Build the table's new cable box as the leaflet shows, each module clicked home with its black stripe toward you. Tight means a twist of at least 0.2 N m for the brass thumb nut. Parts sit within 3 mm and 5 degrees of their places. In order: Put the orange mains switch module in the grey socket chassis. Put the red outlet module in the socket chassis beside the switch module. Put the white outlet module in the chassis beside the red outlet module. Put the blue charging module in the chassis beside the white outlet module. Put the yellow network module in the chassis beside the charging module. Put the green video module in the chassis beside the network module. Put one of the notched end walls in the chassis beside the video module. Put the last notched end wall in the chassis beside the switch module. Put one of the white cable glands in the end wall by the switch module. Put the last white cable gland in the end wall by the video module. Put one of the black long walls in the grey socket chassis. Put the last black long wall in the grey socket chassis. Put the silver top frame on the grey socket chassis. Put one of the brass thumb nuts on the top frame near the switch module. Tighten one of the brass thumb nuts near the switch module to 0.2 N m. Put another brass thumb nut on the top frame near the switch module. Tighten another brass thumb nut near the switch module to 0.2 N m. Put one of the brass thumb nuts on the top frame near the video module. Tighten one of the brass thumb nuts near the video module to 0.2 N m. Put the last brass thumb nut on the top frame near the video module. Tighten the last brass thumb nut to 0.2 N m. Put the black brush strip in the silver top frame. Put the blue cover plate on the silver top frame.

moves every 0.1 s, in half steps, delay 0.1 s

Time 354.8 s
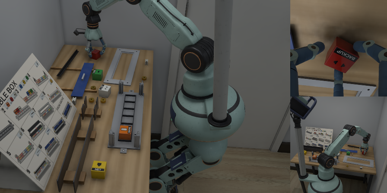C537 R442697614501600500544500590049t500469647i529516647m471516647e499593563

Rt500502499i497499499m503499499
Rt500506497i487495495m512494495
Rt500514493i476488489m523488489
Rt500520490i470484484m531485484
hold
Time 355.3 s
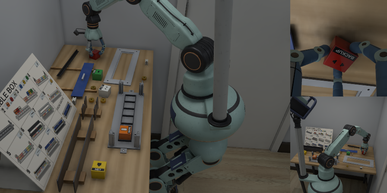C537 R442697614501600500544500590041t500476645i528514646m472514646e499593563

Ri471486485
Rt500517492m529486485
Ri470486485
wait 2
R500498500
R500486500
R501470496500498500500
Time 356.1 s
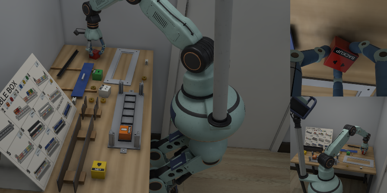C537 R442696614501600500544500590040t500476645i528513646m473514646e499592562

R507452481500488500500
R514444463500474500500
R522456442500460500500i470487484
R526474426500448500500
R529486417501440498500
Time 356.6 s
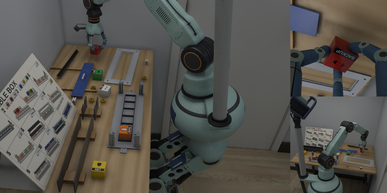C537 R446686604500600500522500598040t500476645i527513646m473514646e503582556

R533490412501438498500m530487484
R535490408498436499500
R533490408498434499500
R534492406499432497500
R534492404501432498500
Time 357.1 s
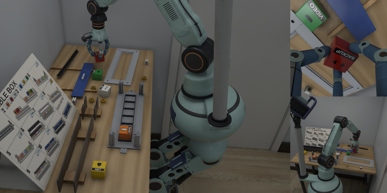C537 R454683580500600500462500593040t500476645i527513646m473514646e511568542

R536490405500432500500
R536490405498432499500
R534492406499432497500
R534492406499432497500
R534490404498432499500i470487484m531488484
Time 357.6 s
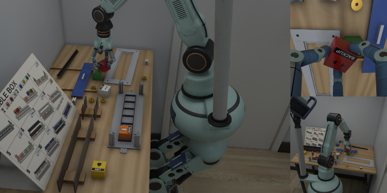C537 R465680551501600501411500546040t500476645i527513646m473514646e523557526

R534490404498432499500
R536492405498432499500
R534492406498432499500
R534490406498432499500
R534490406499434497500
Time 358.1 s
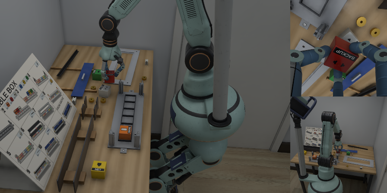C537 R474678525500600501402500482040t500476645i527513646m473514646e535552518

R534490404499434497500
R534492404498432499500
R534492404498432499500t500516493i469488484
R534490406498432499500
R534490404499432497500
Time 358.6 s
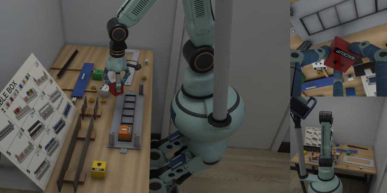C537 R484675499500600501432501427040t500476645i527514646m473514646e542550516

R534492406499434497500
R530496409498436499500
R529504413498438499500
R525524422498446499500
R521542438498458499500
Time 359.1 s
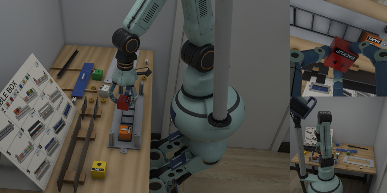C537 R492676476500600502484502401040t500476645i527514646m473514646e540551512

R512542462498474499500
R504534484
R501520496498498499500
hold
hold
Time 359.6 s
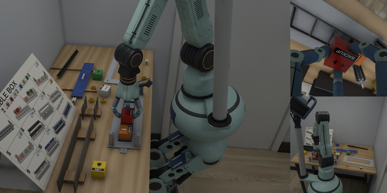C537 R494684470500600501497501400040t500476645i527514646m473514646e534553507

hold
R497506501497500501500
R497516501495502502500
R499530502496502500500i468488484m532488484
R499540502
R500538500
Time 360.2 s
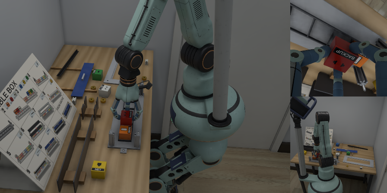C537 R494689471500600498496498400040t500476645i527514646m473514646e530555504

R500530500
R500524500
R500522500
R500526500t500515494i468489484
R500526500t500517492i471485485m528485485
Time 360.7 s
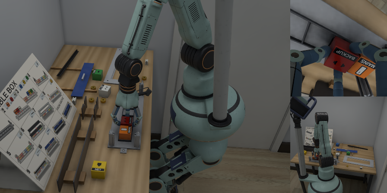C537 R494695471500600498496498400040t500477644i528514646m473514646e526557501

R500516500
R500502500
R500500500
hold
hold
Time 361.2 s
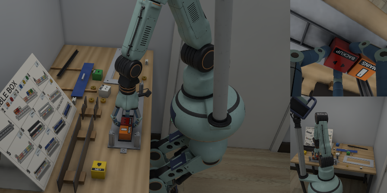C537 R494696471500600498496498400040t500477644i528513645m473514645e526557501

Rt500509496i484493494m515492494
R500502500t500499500i499500500m501500500
Rt500498500i502501500m498501500
Rt500496500i503502500m497502500
Rt500488501i507505500m493505500
Rt500487502i508507501m492506501
Ri503504501m496504501
